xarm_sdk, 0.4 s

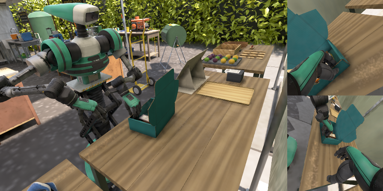R 417 -296 186, 0 -2 -100, 50 87 -1, 72, tips 15 4 125, 21 90 125, 4 91 125, -13 91 122, -27 91 108. L 427 -51 64, 0 0 -100, -100 3 0, 0, tips 16 -44 122, 20 -57 125, 4 -55 124, -12 -53 121, -27 -54 109. Base. Camera 1019 -613 618, -58 67 -46, 78 62 -9
right.set_servo_cartesian([416.6, -295.6, 185.7, -179.3, 0.6, 150.1])
right.set_gripper_position(636)
right.move_thumb(14.6, 3.6, 124.5)
right.move_index(21.1, 90.3, 125.5)
right.move_middle(3.7, 90.6, 125.2)
right.move_ring(-12.5, 91.3, 121.6)
right.move_little(-26.9, 91.1, 108.5)
left.set_servo_cartesian([426.9, -50.7, 64.4, 179.9, -0.2, -91.9])
left.set_gripper_position(0)
left.move_thumb(16.3, -43.6, 122.0)
left.move_index(20.2, -56.8, 124.9)
left.move_middle(3.6, -55.0, 124.2)
left.move_ring(-12.0, -53.1, 120.9)
left.move_little(-27.2, -53.9, 109.3)
base.move(0.0, 0.0, 0.0)

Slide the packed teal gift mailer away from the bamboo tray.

right.set_servo_cartesian([416.7, -295.5, 185.7, -179.3, 0.6, 150.1])
right.set_gripper_position(639)
right.move_thumb(14.7, 3.7, 124.5)
right.move_index(21.0, 90.2, 125.4)
right.move_middle(3.8, 90.8, 125.2)
right.move_ring(-12.5, 91.4, 121.6)
right.move_little(-27.4, 92.4, 107.8)
left.set_servo_cartesian([425.7, -51.0, 64.1, 179.8, -0.2, -91.8])
left.set_gripper_position(24)
left.move_thumb(16.5, -41.6, 122.4)
left.move_index(19.3, -59.5, 125.1)
left.move_middle(3.6, -57.4, 124.5)
left.move_ring(-12.1, -55.7, 121.0)
left.move_little(-27.1, -56.5, 109.3)
base.move(-0.1, -0.1, 0.0)
